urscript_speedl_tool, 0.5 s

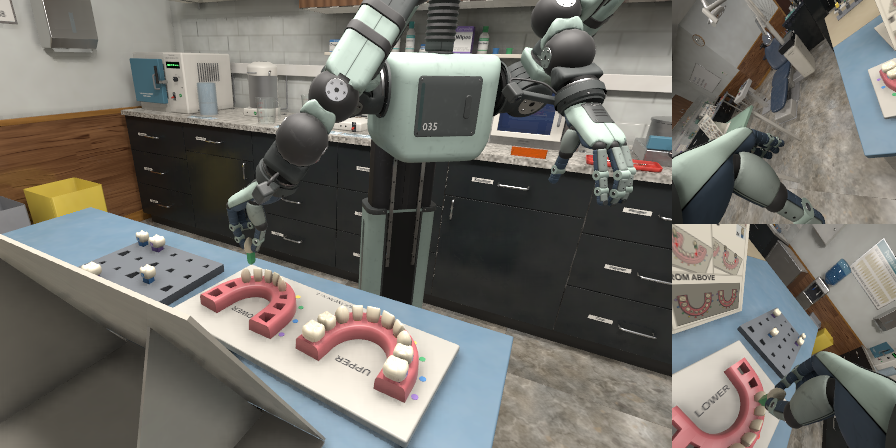R -134 277 564, 0 100 -1, -86 0 50, 4, tips 13 28 104, 13 51 105, 5 38 53, -8 35 47. L 355 165 541, 0 100 0, -20 0 98, 81, tips 13 10 103, 18 -89 104, 3 -89 105, -11 -90 102. Base. Camera 395, 1 39 92, 100 -2 0

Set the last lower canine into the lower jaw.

speedl(in_tool([-0.006, -0.079, 0.008, 0.01, 0.01, -0.73]), a=5) # right
rq_move(255) # right
set_thumb([0.000, 0.000, 0.000]) # right
set_index([0.000, 0.000, 0.000]) # right
set_middle([0.000, 0.000, 0.000]) # right
set_ring([0.000, 0.000, 0.000]) # right
speedl(in_tool([-0.001, 0.000, 0.000, 0.00, 0.00, 0.00]), a=5) # left
rq_move(0) # left
set_thumb([0.000, 0.000, 0.000]) # left
set_index([0.000, 0.000, 0.000]) # left
set_middle([0.000, 0.000, 0.000]) # left
set_ring([0.000, 0.000, 0.000]) # left
set_base([0.000, 0.000, 0.000])
